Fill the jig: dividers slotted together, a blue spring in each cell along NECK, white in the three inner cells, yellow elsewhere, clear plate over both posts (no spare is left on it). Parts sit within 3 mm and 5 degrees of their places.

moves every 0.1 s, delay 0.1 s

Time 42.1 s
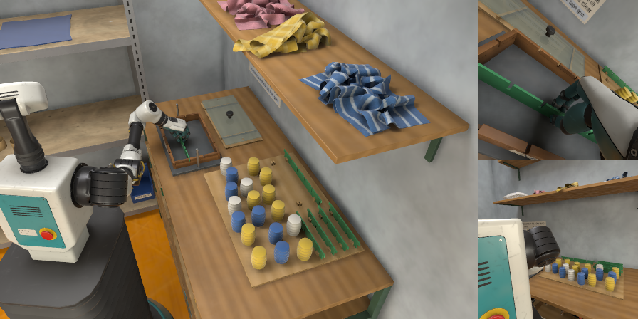C541 R435769596509599504594490532002t514537625i524553626m505555625r490541557l479538554e400739508

Rt501486500m501514501r500499506l500501504
Rt500492501i499509500r500500504
Rt500499500i500502500l500501503
Rt500501500r500500502
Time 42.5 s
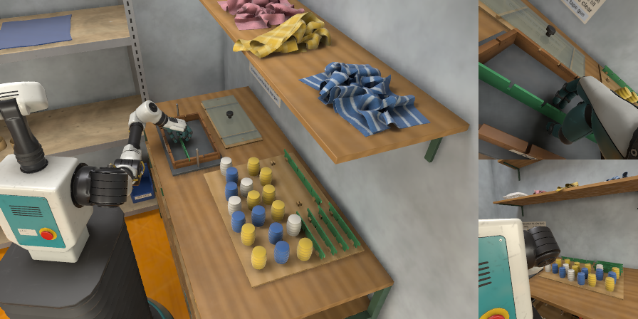C541 R435769596509599504594490532035t515522624i523572625m506571625r491540562l479539557e400739507

R500494499
R500485498r499500502l500500501
R505476496r499500502
R513472492
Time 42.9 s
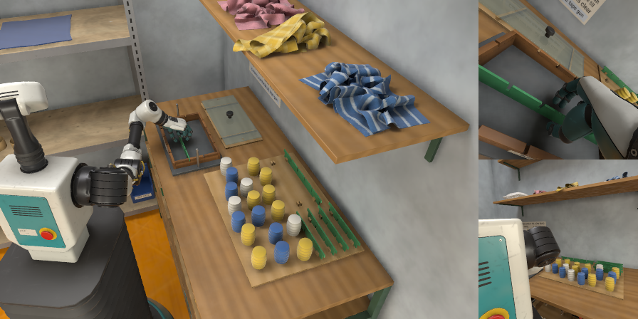C541 R435767596509599504594490532034t515522624i524572625m506571625r490540564l479539559e400739508

R526472487r500500502
R539477481
R549484476
R553491474
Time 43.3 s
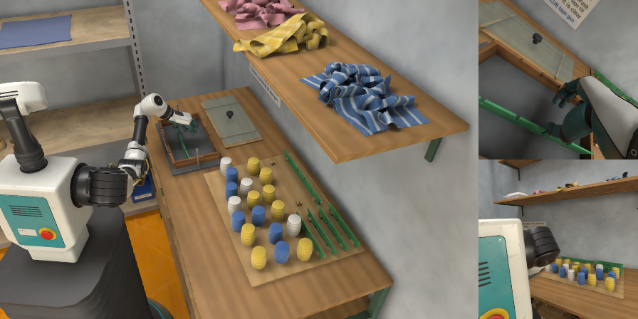C541 R445757592509599504594490532034t515522624i524572625m506571625r490540566l478539560e405740508

R553494474
R553496474
R553496474500499500500
R553496475
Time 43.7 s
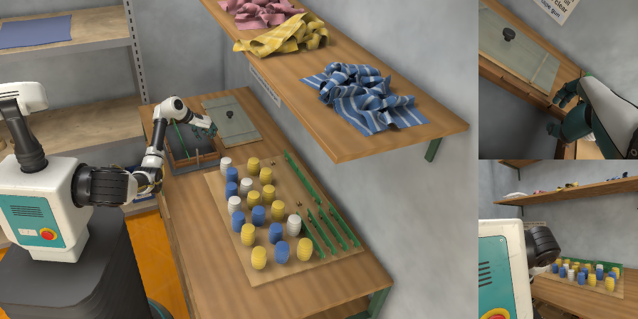C541 R467755582509600504594490532034t515522624i524572625m506571625r490540566l478539560e420746503

R553496474
R553496474
R553496474
R553496474
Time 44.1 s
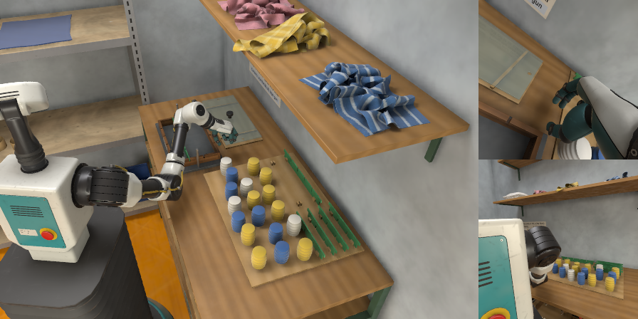C541 R489754573509600504594490533034t515522624i524572625m506571625r490540566l478539560e438748496

R553496474500499499500
R553496474
R553496474
R553496474500500500500
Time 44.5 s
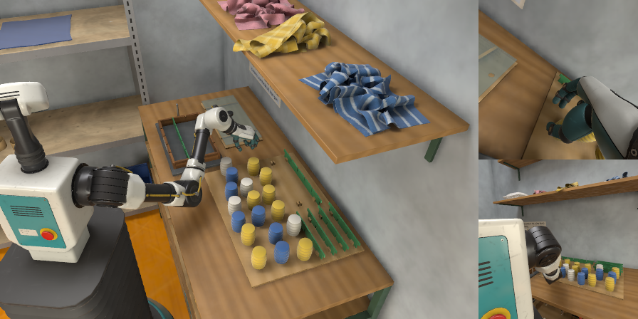C541 R511754563509599504594490534034t515522624i524572625m506571625r490540566l478539560e456745486

R553496474
R553496475500499500500
R552496474
R553496474
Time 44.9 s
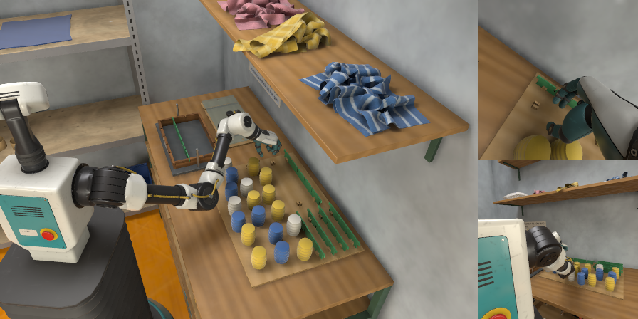C541 R533753554509600503593491535034t515522624i524572625m506571625r490540566l478539560e470738477

R550497475
R547498477
R539501480
R531503484
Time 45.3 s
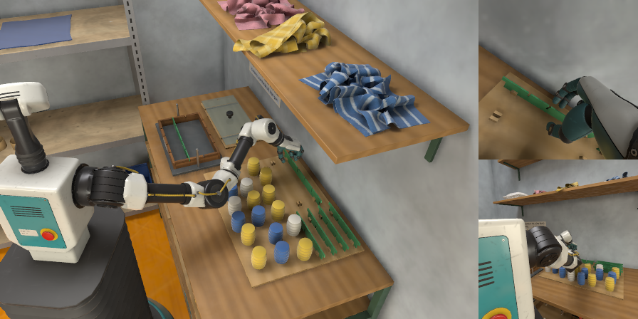C541 R554753544508600503593491535034t515522624i524572625m506571625r490540566l478539560e478730473

R521506489
R513508492
R506507495
R501503497
